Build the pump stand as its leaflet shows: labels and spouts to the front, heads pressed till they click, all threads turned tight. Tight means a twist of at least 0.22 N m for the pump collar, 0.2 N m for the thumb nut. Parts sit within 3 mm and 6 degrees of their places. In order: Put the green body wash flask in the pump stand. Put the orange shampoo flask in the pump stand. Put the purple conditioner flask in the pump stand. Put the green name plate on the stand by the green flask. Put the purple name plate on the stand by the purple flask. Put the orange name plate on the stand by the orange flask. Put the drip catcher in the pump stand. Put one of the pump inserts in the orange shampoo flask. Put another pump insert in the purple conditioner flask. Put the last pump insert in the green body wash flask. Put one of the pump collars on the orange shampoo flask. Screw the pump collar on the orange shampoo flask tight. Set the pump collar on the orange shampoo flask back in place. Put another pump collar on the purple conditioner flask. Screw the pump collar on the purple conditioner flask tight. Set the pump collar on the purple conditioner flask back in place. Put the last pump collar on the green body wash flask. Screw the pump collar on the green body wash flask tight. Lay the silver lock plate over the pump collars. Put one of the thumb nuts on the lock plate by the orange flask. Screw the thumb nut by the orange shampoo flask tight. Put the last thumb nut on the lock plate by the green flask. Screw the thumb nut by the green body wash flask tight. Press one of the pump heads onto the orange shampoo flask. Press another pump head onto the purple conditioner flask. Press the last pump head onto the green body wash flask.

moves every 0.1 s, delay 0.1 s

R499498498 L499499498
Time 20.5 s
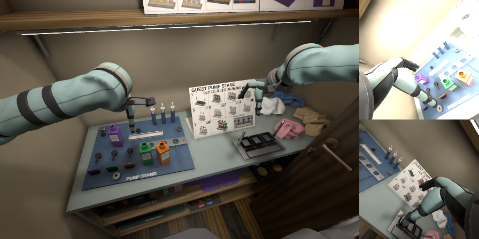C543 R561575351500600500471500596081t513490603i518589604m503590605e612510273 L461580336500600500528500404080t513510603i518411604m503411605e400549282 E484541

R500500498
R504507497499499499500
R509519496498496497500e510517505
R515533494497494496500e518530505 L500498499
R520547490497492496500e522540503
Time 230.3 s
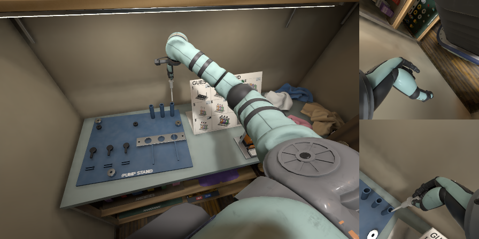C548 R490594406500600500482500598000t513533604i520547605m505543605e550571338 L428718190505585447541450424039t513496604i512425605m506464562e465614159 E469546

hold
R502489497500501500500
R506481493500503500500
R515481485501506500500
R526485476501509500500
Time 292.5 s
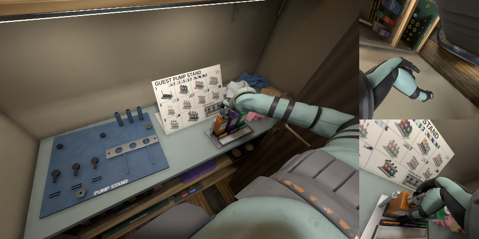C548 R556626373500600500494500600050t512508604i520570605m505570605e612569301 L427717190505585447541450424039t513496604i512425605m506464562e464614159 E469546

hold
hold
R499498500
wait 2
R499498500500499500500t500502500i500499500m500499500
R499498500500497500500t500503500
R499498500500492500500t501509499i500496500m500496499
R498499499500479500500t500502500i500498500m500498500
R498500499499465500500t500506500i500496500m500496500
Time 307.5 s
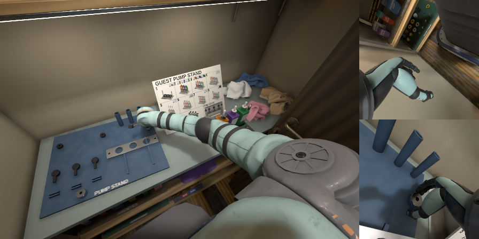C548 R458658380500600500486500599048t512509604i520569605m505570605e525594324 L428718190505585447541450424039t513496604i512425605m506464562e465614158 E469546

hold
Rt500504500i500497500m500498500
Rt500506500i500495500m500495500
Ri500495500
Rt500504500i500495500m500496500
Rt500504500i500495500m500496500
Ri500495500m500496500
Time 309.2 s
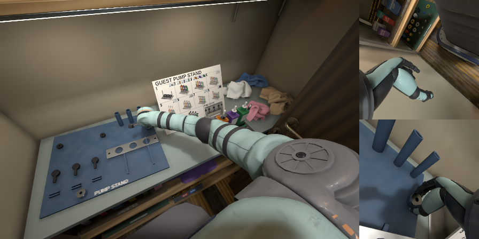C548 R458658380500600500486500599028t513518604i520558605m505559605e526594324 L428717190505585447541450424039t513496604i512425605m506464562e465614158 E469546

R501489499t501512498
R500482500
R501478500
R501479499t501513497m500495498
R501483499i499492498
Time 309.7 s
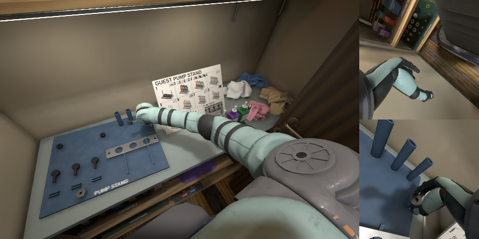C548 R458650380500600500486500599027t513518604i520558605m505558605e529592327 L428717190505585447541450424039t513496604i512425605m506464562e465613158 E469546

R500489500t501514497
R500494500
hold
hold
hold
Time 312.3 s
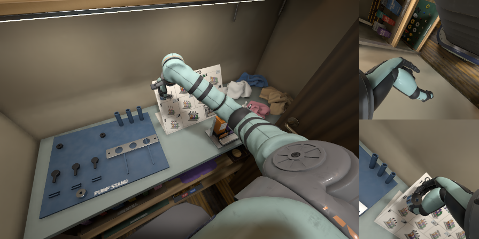C548 R488603380499600501451499587027t513518604i521557605m506558605e560590329 L427717190505585447541450424039t513496604i512425605m506464562e465614158 E469546

R555505500500481499500
R555505500500481500500
R555505500499481500500e542499479
R555505500499481500500
R555506500500481500500
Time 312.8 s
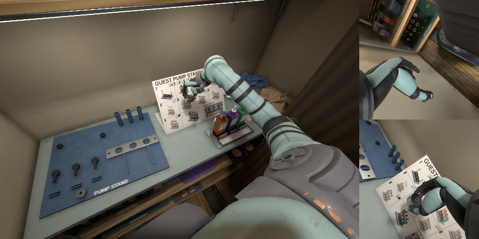C548 R518606381499600500423499564027t513518604i521557605m506558605e584589319 L427717190505585447541450424039t513496604i512425605m506464562e465614158 E469546

R555506501500481499500
R555505501499481499500e520495486
R555505501499481500500e515496489
R554506500500481500500e514493492
R553506500500481499500e511491496
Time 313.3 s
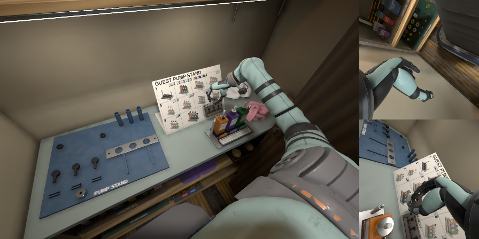C548 R548610381499600501406498533027t513518604i521557605m506558605e596586311 L427717190505585447541450424039t513496604i512425605m506464562e464614159 E469546

R550505500500482499500e507489501
R545504501499484499500e504488504
R533502500499488499500t503517496i498491498
R521501500500492499500
R512500500500496499500
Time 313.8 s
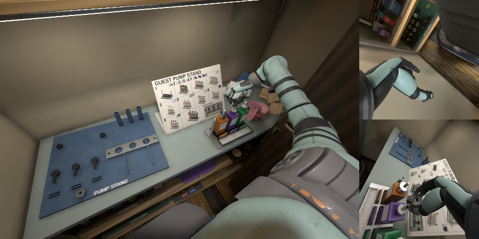C548 R569612381498600500400498507027t514518604i520558605m506558605e598581312 L427717190505585447541450424039t513496604i512425605m506464562e464613158 E469546

R506500499500498499500
hold
R500499500500500499500
R499499500
hold
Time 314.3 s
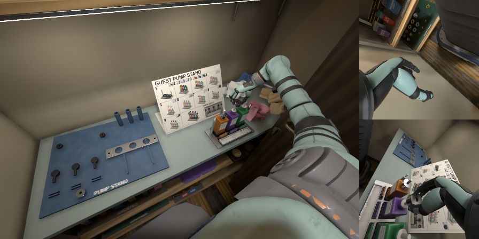C548 R571613381500600500400500505027t514518605i520558605m506558605e598581312 L427717190505585447541450424039t513496604i512425605m506464562e464613158 E469546

hold
hold
R498498499
R497498499
Rt501516496
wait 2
R499500499500491500500
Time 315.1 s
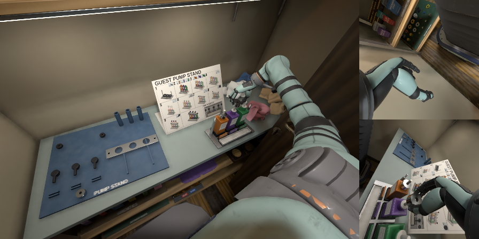C548 R571612381500600500400500505027t514518604i520558605m506558605e598581312 L427717190505585447541450424039t513496604i512425605m506464562e464613158 E469546

R499501499500481500500
R499501500500477500500
R499501500500476500500
R499500500500476499500
R499500499500475499500
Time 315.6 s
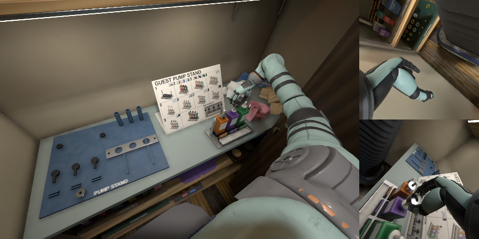C548 R571614381499600500405499469027t514518604i520558605m506558605e591576321 L427717190505585447541450424039t513496604i512425605m506464562e464613158 E469546

R499500499500475499500t500516496m500495499
R499501499500477499500
R499505499500483499500e488491510
R498508499500490500500e492496506
R500510499e495501503
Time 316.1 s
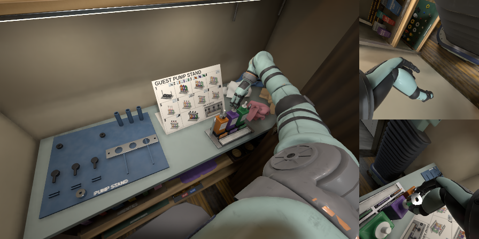C548 R570617381500600500424500434027t512519604i520558605m506558605e584572327 L427717190505585447541450424039t513496604i512425605m506464562e464614158 E469546

R501513499e496505501
R500512499
R499510499
R499505499500500499500
hold
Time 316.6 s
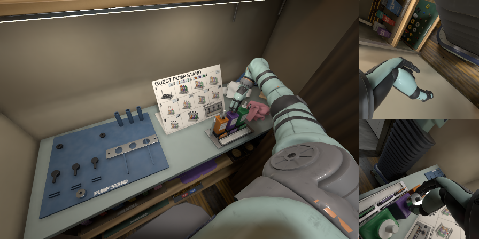C548 R571623381499600500426499433027t512519604i520558605m506558605e582574328 L427717190505585447541450424039t513496604i512425605m506464562e464614158 E469546

hold
R500499500500518500500
R500499500500537500500
R501499500500546500500
R501499500501551500500
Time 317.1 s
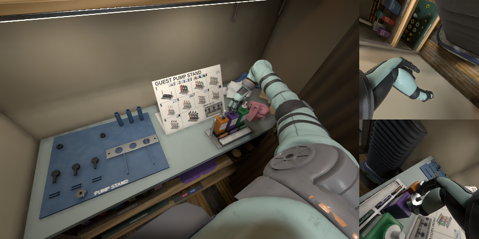C548 R571623381501600499407500463027t511519604i520558605m506558605e592578319 L427718190505585447541450424039t513496604i512425605m506464562e465614158 E469546

R500499500501553500500t504516496m499494498
R500499499501554501500e533510457
R500499500501554501500
R500500500501554500500
R500500499501553500500e518494474
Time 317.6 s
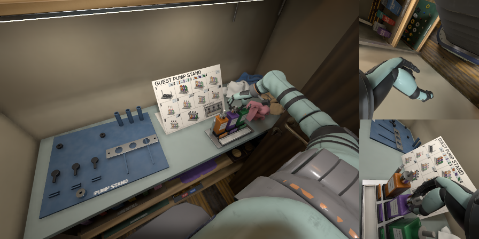C548 R571623382501600499419501558027t513519604i520558605m505558605e609580299 L427717190505585447541450424039t513496604i512425605m506464562e464614159 E469546

R500499499501553501500
R499500499501554501500e504499493
R499500500500553500500
R499500500500554500500
R499500500501554499500e481518518
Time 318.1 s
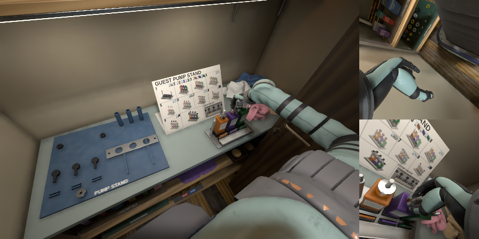C548 R571624381499600499505501600026t513519604i520558605m505558605e610580297 L427718190505585447541450424039t513496604i512425605m506464562e464614159 E469546

R499499500500554499500
R499499500500553499500
R499499500500548499500
R499499499500540499500
R499499499500524498500
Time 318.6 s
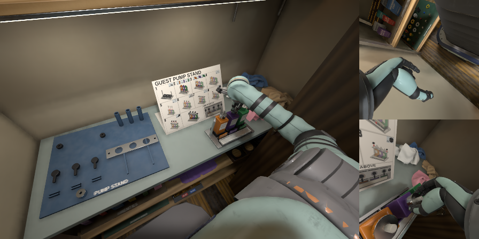C548 R572624381499600500584501554026t513519604i520558605m505558605e594591309 L427717190505585447541450424039t513496604i512425605m506464562e465614159 E469546

hold
R499499500
hold
Rt501512497i499492498m500496499
Rt500504499i499497499m500499499
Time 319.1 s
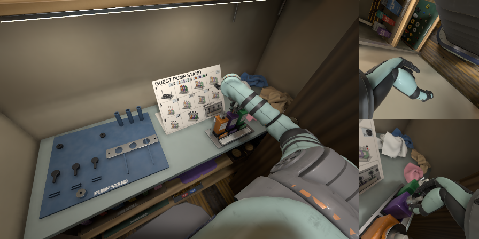C548 R571624381500600500591500542027t513519604i520558605m505558605e592592311 L427717190505585447541450424039t513496604i512425605m506464562e465614159 E469546

R499499499500499500500t500499500i500501500m500501500
R499499499500496500500t500499500i500502500m500501500
R499499500500491500500t500499500i500502500m500502500
R499499500499478501500t500498500i500502500m500503500
R500498499500465501500t500495500i500507500m500506500
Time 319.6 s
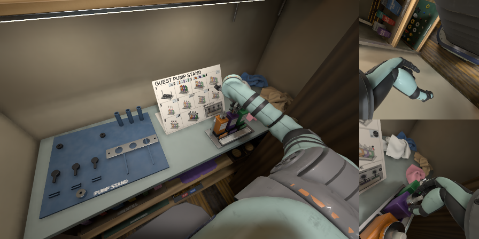C548 R571624381500600499582500557032t513516604i520561605m505561605e596590308 L427717190505585447541450424039t513496604i512425605m506464562e465614158 E469546

R500497499500455500500t500494500m500506500
R499498499500449500500t500496500
R498498499500447501500t500499500
R499497500501447501500
R499497500501447501500
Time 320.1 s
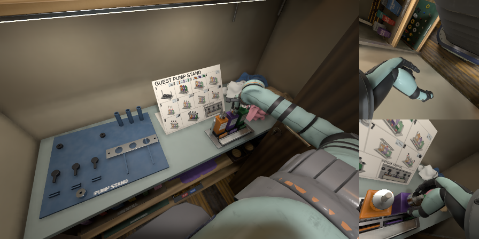C548 R571624381501600499503501600043t513511604i520567605m505567605e611579296 L427717190505585447541450424039t513496604i512425605m506464562e464614159 E469546

R499498501500447501500e507490495
R500497501500447501500
R500497501500448502500m501501500
R499497501500448502500
R498498501500447501500
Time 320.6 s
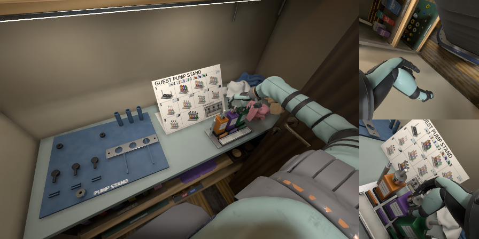C548 R571624381501600499418501557043t513512604i520567605m506567605e609578300 L427717190505585447541450424039t513496604i512425605m506464562e464613158 E469546

R497498500500446501500
R497498500500447501500
R498497500500447500500
R499497500500448500500
R499497500499452499500
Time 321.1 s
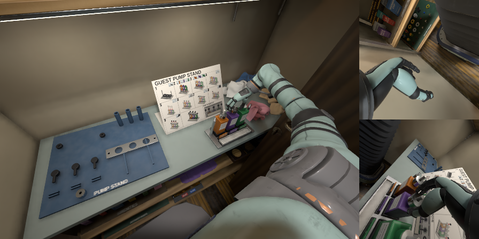C548 R571624381499600500407499462043t513512604i520567605m506567605e591576321 L427717190505585447541450424039t513496604i512425605m506464562e464613158 E469546

R498497500500460499500
R498497500500476499500
hold
R500498498500498499500
hold
